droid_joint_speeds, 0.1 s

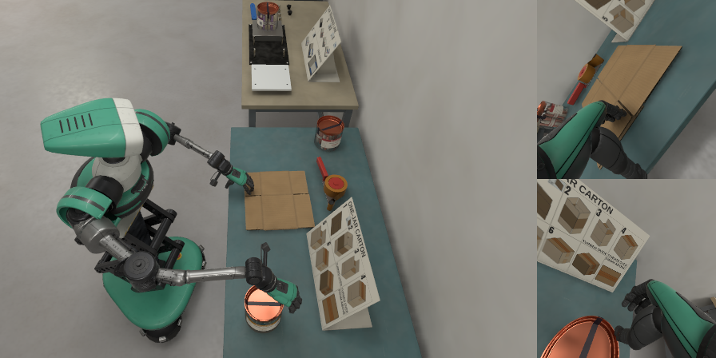R joints 99 31 -87 51 -102 58 -163, 738 -240 972, 0 -1 -100, 100 9 0, 35, tips 15 22 124, 21 71 125, 4 72 126, -12 72 122, -27 74 109. L joints -9 44 -2 132 18 -78 28, 402 300 788, -7 15 -99, -100 -4 6, 96, tips 15 11 123, 21 -102 125, 3 -104 125, -12 -106 122, -28 -103 103. Torso joints 230. Base. Camera 767 -755 2209, -13 63 -77, 97 25 4

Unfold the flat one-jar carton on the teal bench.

[-0.01, -0.08, 0.00, -0.13, 0.02, -0.01, -0.06, 0.64, 0.000, 0.000, 0.000, 0.000, 0.000, 0.000, 0.000, 0.000, 0.000, 0.000, 0.000, 0.000, 0.000, 0.000, 0.000, 0.04, 0.00, -0.02, -0.05, 0.02, 0.01, -0.02, 0.00, 0.000, 0.000, 0.000, 0.000, 0.000, 0.000, 0.000, 0.000, 0.000, 0.000, 0.000, 0.000, 0.002, 0.013, 0.013, 0.001, 0.000, 0.000, 0.00]
